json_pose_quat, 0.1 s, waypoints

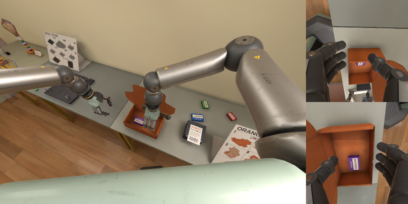R 423 -28 159, 1 1 -100, -89 46 -1, 75, tips 0 -47 145, 23 46 146, 0 46 147, -23 46 147. L 531 256 153, 0 -30 -96, 88 -45 14, 43, tips 0 31 145, 23 -30 147, 0 -30 147, -23 -30 147. Base. Head -5 54. Camera 129 -4 761, 58 -5 -81, -8 -100 0
{"right": {"position": [0.423, -0.028, 0.159], "rotation": [0.007, -0.519, 0.855, 0.000], "gripper": 0.075, "thumb": [0.000, -0.047, 0.145], "index": [0.023, 0.046, 0.146], "middle": [0.000, 0.046, 0.147], "ring": [-0.023, 0.046, 0.147]}, "left": {"position": [0.531, 0.256, 0.153], "rotation": [0.130, 0.849, 0.507, -0.075], "gripper": 0.043, "thumb": [0.000, 0.031, 0.145], "index": [0.023, -0.030, 0.147], "middle": [0.000, -0.030, 0.147], "ring": [-0.023, -0.030, 0.147]}, "base": [0.000, 0.000, 0.000], "head": [-0.080, 0.948]}

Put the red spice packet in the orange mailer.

{"right": {"position": [0.372, -0.135, 0.169], "rotation": [0.004, -0.464, 0.886, 0.000], "gripper": 0.076, "thumb": [0.000, -0.048, 0.145], "middle": [0.000, 0.045, 0.147], "ring": [-0.023, 0.045, 0.146]}, "left": {"position": [0.532, 0.257, 0.153], "rotation": [0.128, 0.849, 0.507, -0.076], "gripper": 0.044}, "head": [-0.089, 0.945]}
